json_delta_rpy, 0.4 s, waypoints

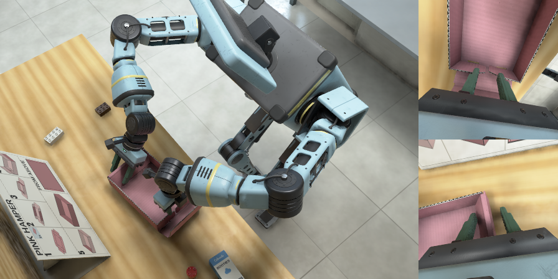R 629 -113 830, 58 8 -81, 11 -99 -2, 52. L 561 107 865, 1 0 -100, -99 -12 -1, 40. Base. Camera 828 610 2146, -33 -41 -85, -78 62 0

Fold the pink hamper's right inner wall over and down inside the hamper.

{"right": {"position": {"x": 1.2, "y": -3.4, "z": -1.4}, "rotation": {"roll": -0.5, "pitch": 0.4, "yaw": 0.0}, "grip": 0.11}, "left": {"position": {"x": 1.0, "y": 0.2, "z": -5.1}, "rotation": {"roll": 0.0, "pitch": 0.1, "yaw": 0.0}, "grip": 0.38}}
